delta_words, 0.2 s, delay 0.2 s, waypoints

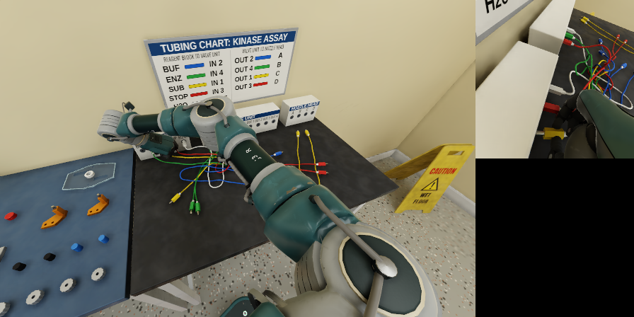R -282 490 501, -16 95 27, 97 11 21, 0, tips 13 35 106, 19 55 108, 7 45 63, -10 43 56, -22 42 50. Base. Head -41 46. Camera 528, 0 72 69, 100 0 0

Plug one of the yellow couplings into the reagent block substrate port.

R right 2 down 3 away 3 tipaway 0 close 1t506521487i504481487m500499500r500501500l501500500 B500500500
